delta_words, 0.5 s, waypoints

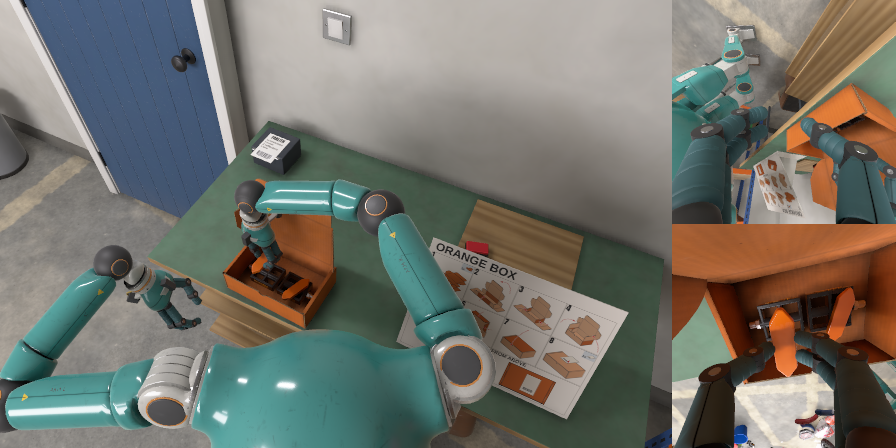R -178 1047 711, 1 100 0, 79 -1 -61, 21, tips 0 -18 145, 12 19 146, -12 20 146. L -323 1030 548, 50 87 1, 1 -2 100, 36, tips 0 27 146, 12 -26 146, -12 -26 146. Base. Camera 1161, 1 79 62, 100 -1 0

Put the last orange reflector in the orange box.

R left 5 down 50 away 5 close 14t500513495i500486495m500491497 L right 1 down 1 near 1 tipaway 0 close 1t500500500i500500500m500500500 B500500500
